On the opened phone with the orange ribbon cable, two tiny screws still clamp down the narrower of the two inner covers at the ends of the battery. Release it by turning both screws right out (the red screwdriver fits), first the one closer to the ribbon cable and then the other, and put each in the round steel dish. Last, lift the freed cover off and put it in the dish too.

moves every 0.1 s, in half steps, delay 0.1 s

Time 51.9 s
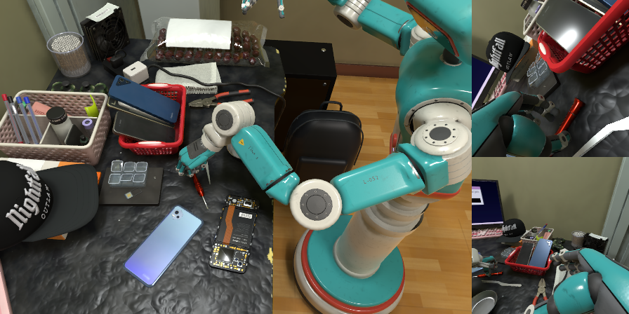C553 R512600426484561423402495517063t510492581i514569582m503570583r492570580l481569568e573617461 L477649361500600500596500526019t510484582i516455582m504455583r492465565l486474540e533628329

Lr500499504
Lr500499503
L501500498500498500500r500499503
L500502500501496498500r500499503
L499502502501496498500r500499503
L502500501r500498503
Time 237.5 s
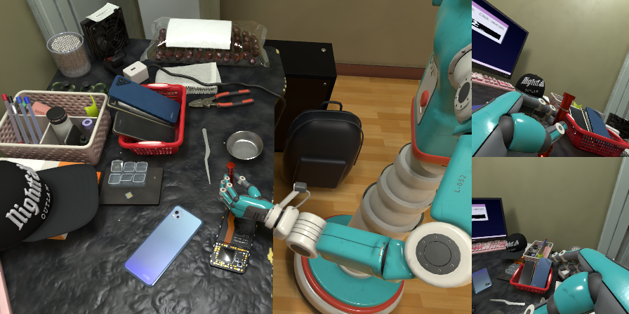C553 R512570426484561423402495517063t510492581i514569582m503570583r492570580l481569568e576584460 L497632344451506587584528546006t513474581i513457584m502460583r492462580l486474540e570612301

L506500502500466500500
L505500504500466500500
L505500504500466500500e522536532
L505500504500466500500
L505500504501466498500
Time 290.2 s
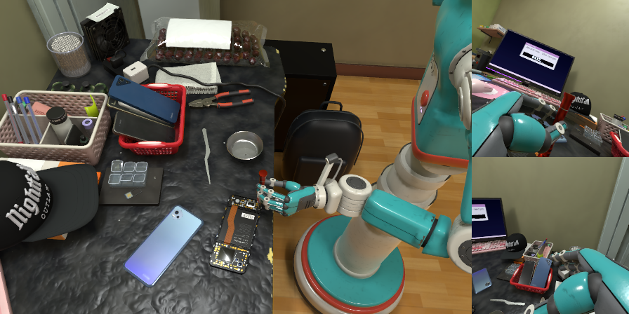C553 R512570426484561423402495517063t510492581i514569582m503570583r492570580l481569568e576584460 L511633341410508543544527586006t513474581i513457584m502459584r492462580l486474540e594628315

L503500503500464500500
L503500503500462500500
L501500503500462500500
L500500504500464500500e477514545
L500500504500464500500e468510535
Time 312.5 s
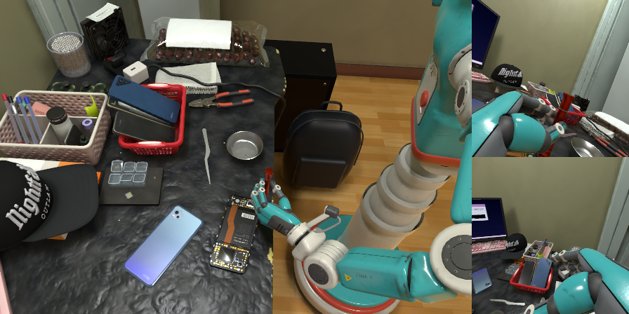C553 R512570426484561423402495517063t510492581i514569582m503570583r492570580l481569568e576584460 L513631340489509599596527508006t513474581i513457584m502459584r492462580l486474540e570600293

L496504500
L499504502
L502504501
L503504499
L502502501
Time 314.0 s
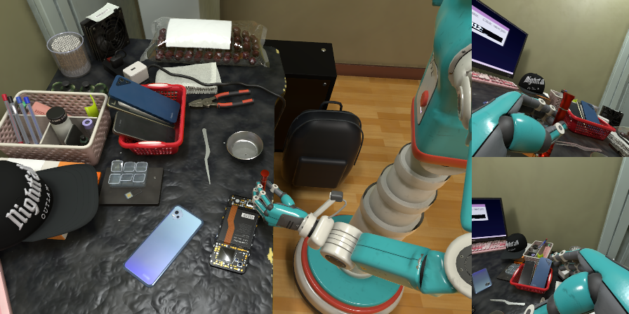C553 R512570426484561423402495517063t510492581i514569582m503570583r492570580l481569568e576584460 L512632340453509588586528543006t513474581i513457584m502459584r492462580l486474540e579606294

L505500504500464500500
L505500504500462500500e535542526
L505500504498462499500
L505500504498464499500
L505500504500464500500
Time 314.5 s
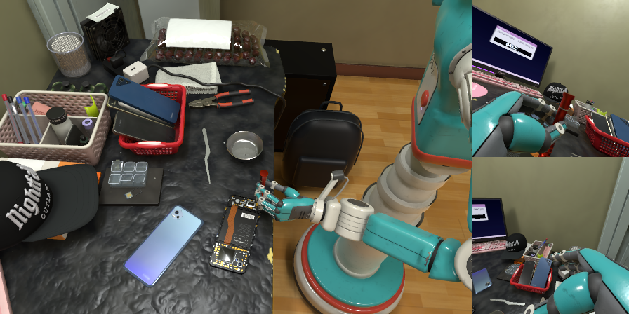C553 R512570426484561423402495517063t510492581i514569582m503570583r492570580l481569568e576584460 L512632341425509565565528570006t513474581i513457584m502459584r492462580l486474540e588617301

L503500503500464500500
L503500503500464500500
L503500503500464500500
L502500505501462498500
L502500505501462498500
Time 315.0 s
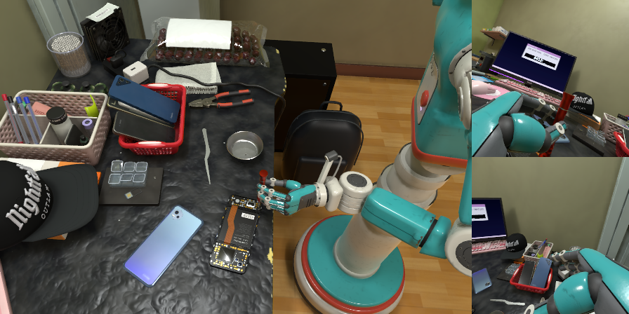C553 R512570426484561423402495517063t510492581i514569582m503570583r492570580l481569568e576584460 L511632341408510537538528588006t513474581i513457584m502459584r492462580l486474540e592627313

L503500503500464500500
L503500503500464500500
L501500503500464500500
L501500503500464500500
L501500503502464501500e475514548
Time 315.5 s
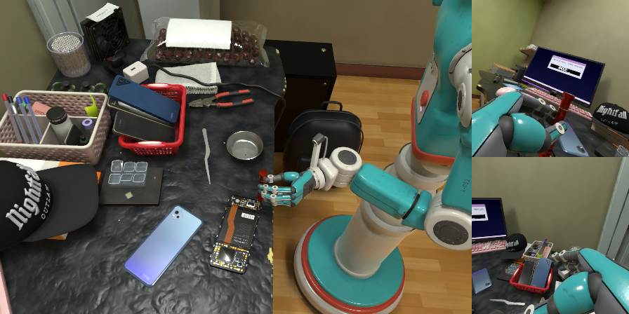C553 R512570426484561423402495517063t510492581i514569582m503570583r492570580l481569568e576584460 L511632341401510505507528596006t513474581i513457584m502459584r492462580l486474540e591633328

L501500503502464501500e465510540
L499500502500462500500e460506536
L499500502500462500500e459504536
L499500502499466502500e460502532
L500500500500480500500
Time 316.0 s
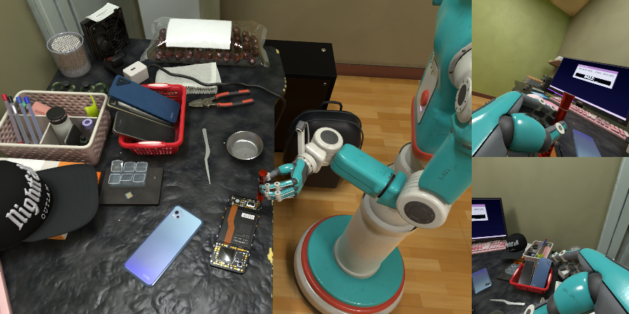C553 R512570426484561423402495517063t510492581i514569582m503570583r492570580l481569568e576584460 L511632342404509474477528593006t513474581i513457584m502459584r492462580l486474540e582635337

L501500498500492500500
hold
hold
L501494496e492498493
L502488494500502500500e492498486
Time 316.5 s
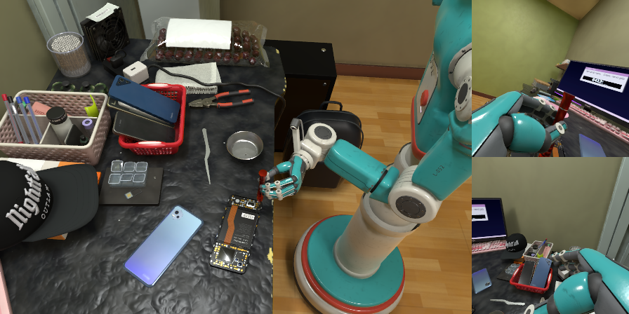C553 R512570426483561423402495517063t510492581i514569582m503570583r492570580l481569568e576584460 L511632342405510472475528593006t513474581i513457584m502459584r492462580l486474540e581634338

L502486494500514500500e501498475
L504488495500528500500
L505492493500548500500
L505496491501564503500
L504498489501576503500
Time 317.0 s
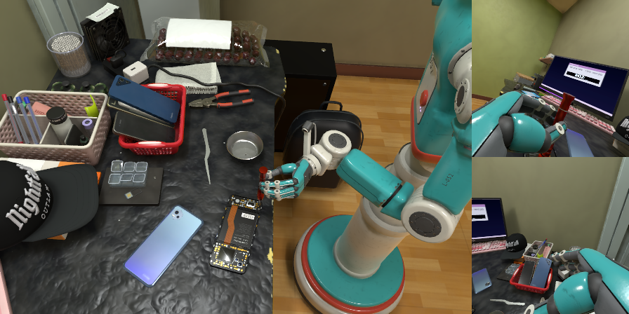C553 R512570426484561423402495517063t510492581i514569582m503570583r492570580l481569568e576584460 L512630341401509512514528595006t513474581i513457584m502459584r492462580l486474540e586632323

L502498490500582500500
L502498490500584500500e488414386
L500498489500584500500e471404403
L497500490500584500500e457406428
L497500492500584500500e445416453
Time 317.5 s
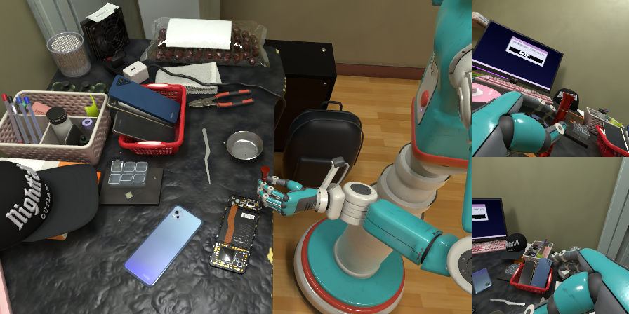C553 R512570426484561423402495517063t510492581i514569582m503570583r492570580l481569568e576584460 L512630340438509578576528558006t513474581i513457584m502459584r492462580l486474540e582609296

L496502494500580500500
L494502493500574500500
L498502495501560498500
L501504498501544498500
L502506501500526500500
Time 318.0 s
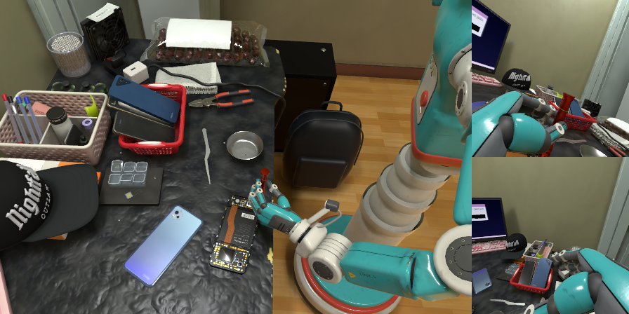C553 R512570426484561423402495517063t510492581i514569582m503570583r492570580l481569568e576584460 L512631339487510599596528510006t513474581i513457584m502459584r492462580l486474540e571600293

L504504501500510500500
L504504501
L504506501
hold
hold
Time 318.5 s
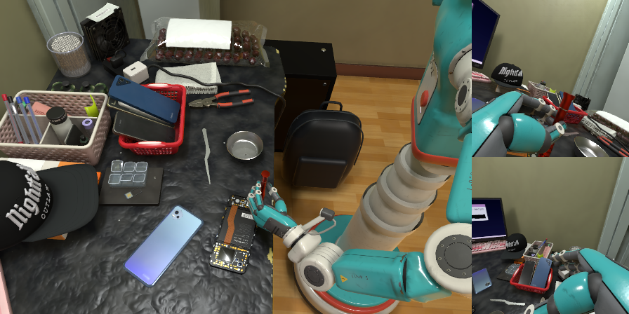C553 R512570426483561423402495517063t510492581i514569582m503570583r492570580l481569568e576584460 L512632339489509599596528508006t513474581i513457584m502459584r492462580l486474540e570602294

hold
L504500501500484500500
L506500502500470500500
L507500503500464500500
L507500503500464500500
L506500502500462500500
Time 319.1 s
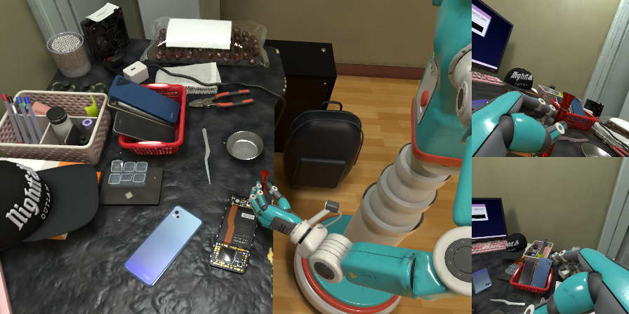C553 R512570426484561423402495517063t510492581i514569582m503570583r492570580l481569568e576584460 L512632340466509594591528530006t513474581i513457584m502459584r492462580l486474540e575603293

L505500504501462498500
L505500504501462498500
L505500504498464499500
L506500502498464499500
L506500502500462500500e530542528
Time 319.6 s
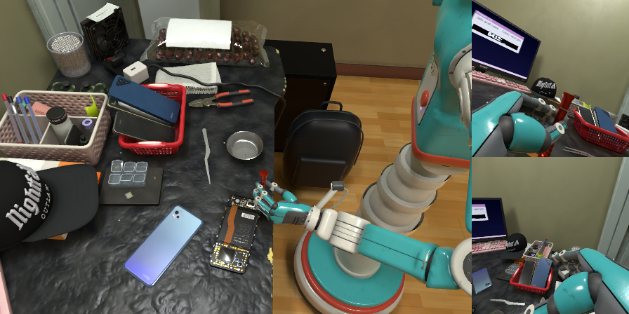C553 R512570426484561423402495517063t510492581i514569582m503570583r492570580l481569568e576584460 L512632340437510577576528558006t513474581i513457584m502459584r492462580l486474540e585612297

L505500504500462500500
L504500506500464500500
L505500504500464500500
L503500503501462498500
L503500503501462498500
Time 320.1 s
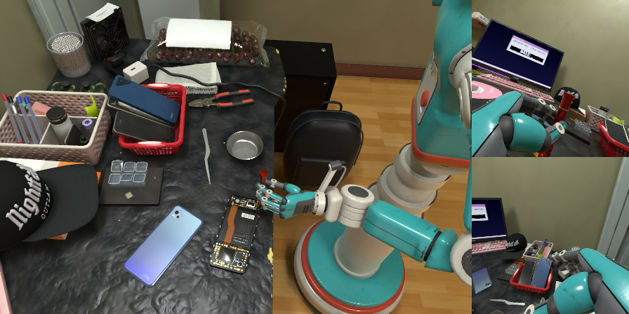C553 R512570426484561423402495517063t510492581i514569582m503570583r492570580l481569568e576584460 L512632341415509552553528580006t513474581i513457584m502459584r492462580l486474540e590622307

L502500505500464500500
L504500506500464500500
L503500503501462498500
L501500503500462500500
L501500503500464500500
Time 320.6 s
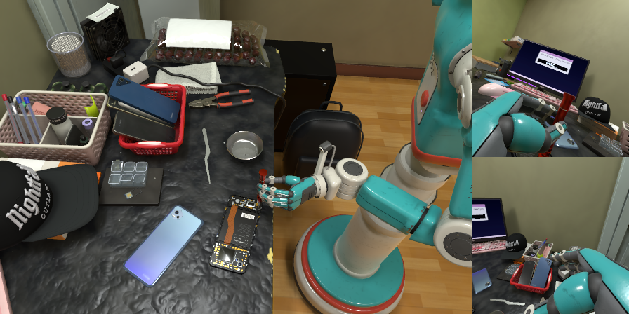C553 R512570426484561423402495517063t510492581i514569582m503570583r492570580l481569568e576584460 L511632341403510521523528593006t513474581i513457584m502459584r492462580l486474540e591631321

L501500503500464500500
L501500503500464500500
L501500503500464500500e472510545
L501500503502464501500e462506537
L499500502502464501500e459504534
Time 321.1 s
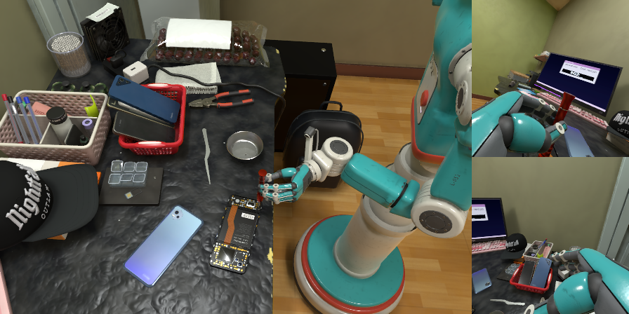C553 R512570426484561423402495517063t510492581i514569582m503570583r492570580l481569568e576584460 L511632342401509488491528596006t513474581i513457584m502459584r492462580l486474540e586634333

L500500500500466500500e460502532
L500500500500478500500
hold
hold
hold
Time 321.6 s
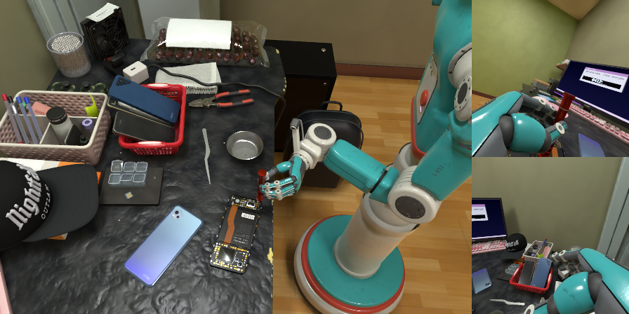C553 R512570426484561423402495517063t510492581i514569582m503570583r492570580l481569568e576584460 L511632342404509472475528593006t513474581i513457584m502459584r492462580l486474540e581635338

L503494497e494498493
L504488495500502500500e492498486
L504486495500514500500
L504488495500528500500
L505492493500548500500
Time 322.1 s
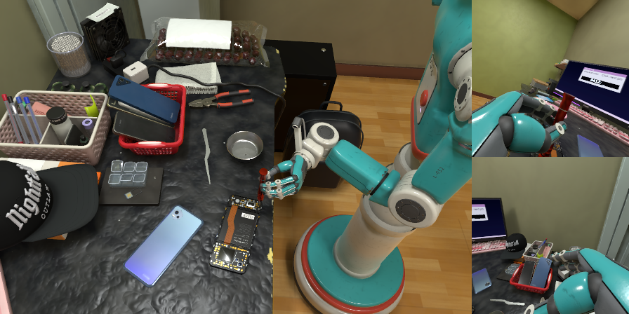C553 R512570426484561423402495517063t510492581i514569582m503570583r492570580l481569568e576584460 L511630341402509482485528595006t513474581i513457584m502459584r492462580l486474540e582634332

L504496491500564500500
L504498491500576500500
L504498491500582500500
L502498490500584500500e486414385
L500498489500584500500e469404402
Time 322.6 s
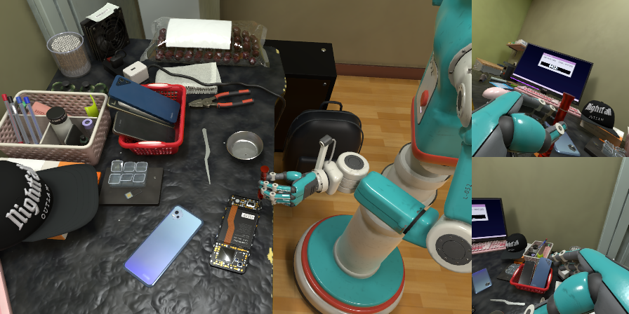C553 R512570426484561423402495517063t510492581i514569582m503570583r492570580l481569568e576584460 L512630341413509548549528583006t513474581i513457584m502459584r492462580l486474540e586620304

L497500490500584500500e457406428
L497500492500584500500e447416454
L494502493500580500500
L494502493500574500500
L498504495501560498500
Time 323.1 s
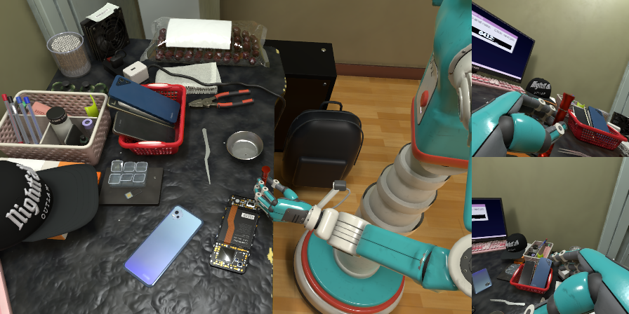C553 R512570426484561423402495517063t510492581i514569582m503570583r492570580l481569568e576584460 L512630340468510594592529528006t513474581i513457584m502459584r492462580l486474540e574601293

L501504498501544498500
L502504501501526498500
L504504501
L504506501
L504506501
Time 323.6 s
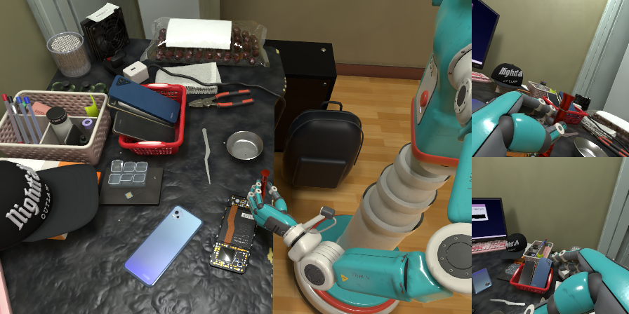C553 R512570426484561423402495517063t510492581i514569582m503570583r492570580l481569568e576584460 L512632340489510599596527508006t513474581i513457584m502459584r492462580l486474540e570601294

hold
hold
L504500501500484500500
L506500502500470500500
L507500503500464500500
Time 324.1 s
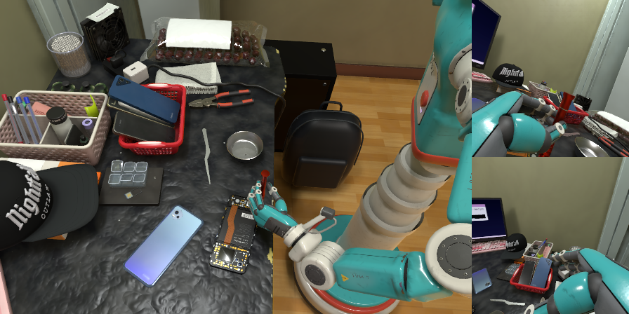C553 R512570426484561423402495517063t510492581i514569582m503570583r492570580l481569568e576584460 L512632340479510597595527518006t513474581i513457584m502459584r492462580l486474540e572602294

L506500502500464500500
L506500502500462500500
L506500502500462500500
L507500503500462500500
L505500504500464500500
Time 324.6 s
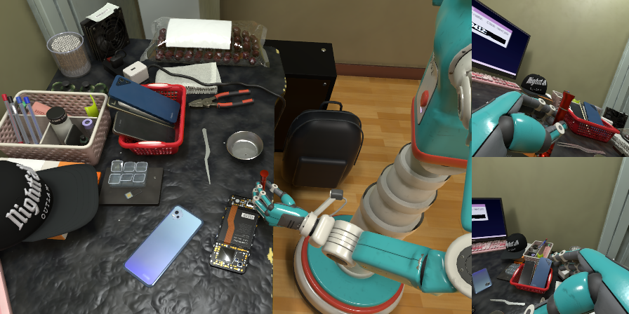C553 R512570426484561423402495517063t510492581i514569582m503570583r492570580l481569568e576584460 L512632340451509587585528545006t513474581i513457584m502459584r492462580l486474540e581608295

L505500504501464498500e532540523
L505500504500462500500
L505500504500462500500
L505500504500462500500
L505500504501464498500
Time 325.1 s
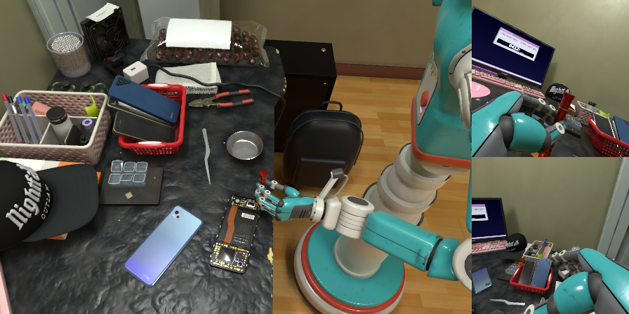C553 R512570426484561423402495517063t510492581i514569582m503570583r492570580l481569568e576584460 L512632341425509566565528571006t513474581i513457584m502459584r492462580l486474540e589618302

L503500503501464498500
L503500503500462500500
L503500503498462499500
L503500503501464498500
L503500503501464498500
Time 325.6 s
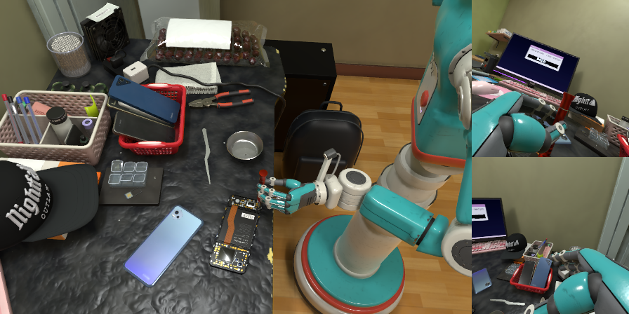C553 R512570426484561423402495517063t510492581i514569582m503570583r492570580l481569568e576584460 L511632341408510537538528588006t513474581i513457584m502459584r492462580l486474540e592628315

L503500503500462500500
L501500503500462500500
L501500503500464500500
L501500503500464500500
L501500503500464500500e470510544
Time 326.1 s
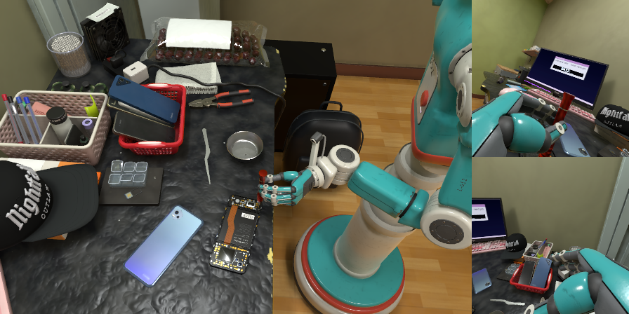C553 R512570426484561423402495517063t510492581i514569582m503570583r492570580l481569568e576584460 L511632341401510505507528596006t513474581i513457584m502459584r492462580l486474540e590634330

L501500503500464500500e461506534
L499502502500464500500e459504534
L499502502502466501500e460502532
L500500500502478501500
hold
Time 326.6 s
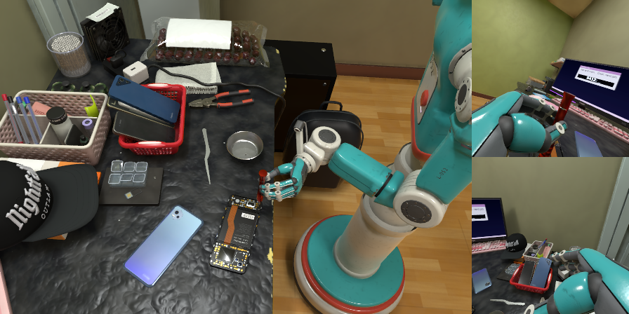C553 R512570427484561423402495517063t510492581i514569582m503570583r492570580l481569568e576584460 L511632342404509472476527593006t513474581i513457584m502459584r492462580l486474540e581635337

hold
L501494496
L502488494500504500500e494498487
L504486495500514500500e500496472
L506488496500528500500
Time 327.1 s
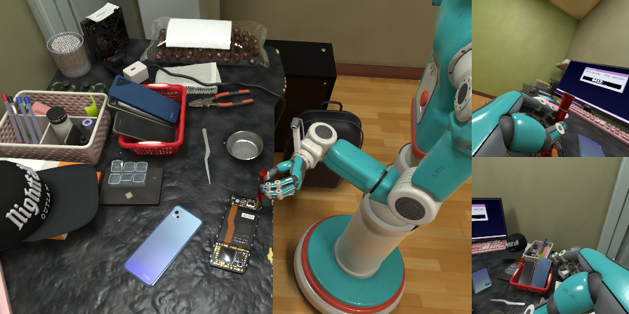C553 R512570426484561423402495517063t510492581i514569582m503570583r492570580l481569568e576584460 L511631341404509474477528593006t513474581i513457584m502459584r492462580l486474540e581634334

L505492493500548500500
L504496491500564500500
L504498491500576500500
L502498490500582500500
L502498490500584500500
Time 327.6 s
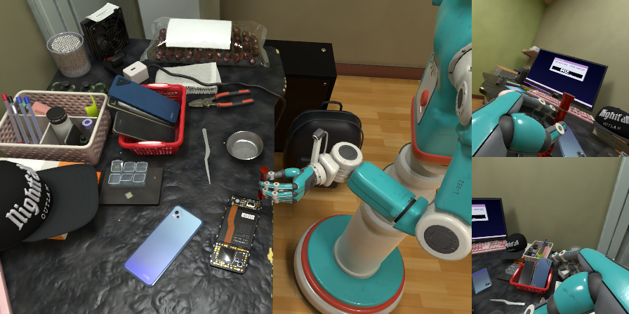C553 R512570426484561423402495517063t510492581i514569582m503570583r492570580l481569568e576584460 L512630341406510534535528589006t513474581i513457584m502459584r492462580l486474540e587625310

L500498489499584502500e471404403
L497500490499584502500e453404426
L495500492500584500500
L496500494501580498500
L496502494501574498500
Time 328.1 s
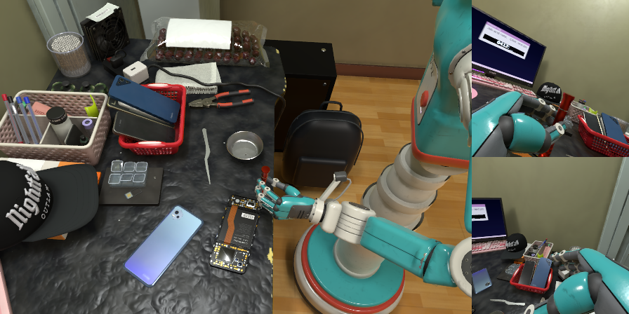C553 R512570426484561423402495517063t510492581i514569582m503570583r492570580l481569568e576584460 L512630340450509586584528546006t513474581i513457584m502459584r492462580l486474540e576602292

L498504495501560498500
L499504497501544498500
L502504501501526498500
L504506501
L506506502
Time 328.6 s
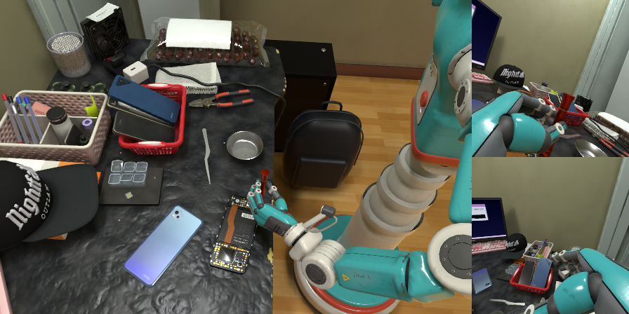C553 R512570426484561423402495517063t510492581i514569582m503570583r492570580l481569568e576584460 L512632339489510599596527508006t513474581i513457584m502459584r492462580l486474540e570601294

L504506501
hold
hold
hold
L504500501500484500500
